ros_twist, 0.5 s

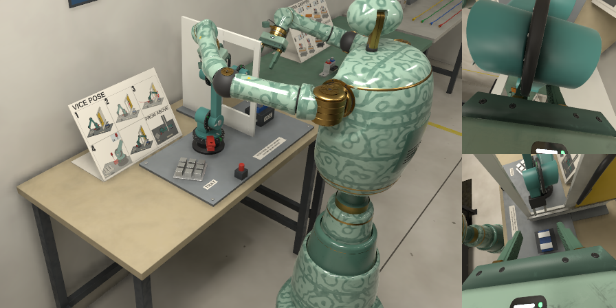R 549 -139 1131, -1 64 -76, 100 1 0, 70. L 584 95 1164, 3 -48 -88, 100 6 0, 30. Base. Camera -550 1465 2013, 50 -65 -57, -77 -63 4

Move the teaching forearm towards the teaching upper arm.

right_twist: {linear: {x: 0.000, y: 0.000, z: 0.000}, angular: {x: 0.00, y: 0.00, z: 0.00}}
right_gripper: {position: 0.070}
left_twist: {linear: {x: 0.005, y: -0.080, z: -0.052}, angular: {x: 0.48, y: 0.02, z: 0.01}}
left_gripper: {position: 0.000}
cmd_vel: {linear: {x: 0.000, y: 0.000}, angular: {z: -0.001}}
